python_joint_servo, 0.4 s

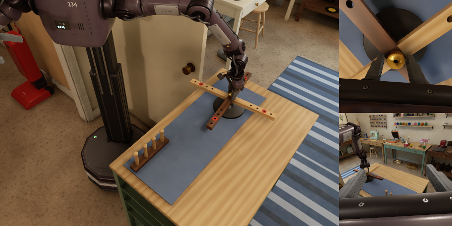R joints 44 44 -13 113 -65 36 -115, 444 -54 591, -3 100 -7, 100 3 5, 110. L joints -43 103 -68 70 25 28 -142, 48 724 107, 0 0 -100, -94 -35 0, 40. Torso joints 911. Base. Camera 1090 529 1087, -66 -8 -74, -12 99 0
right.servo_j([0.762, 0.773, -0.219, 1.970, -1.129, 0.627, -2.007])
right.gripper.move(0.110)
left.servo_j([-0.752, 1.798, -1.192, 1.224, 0.430, 0.481, -2.486])
left.gripper.move(0.040)
torso.move(0.911)
base.move(0.000, 0.000, 0.000)

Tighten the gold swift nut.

left.servo_j([-0.544, 1.785, -1.317, 1.229, 0.337, 0.509, -1.640])
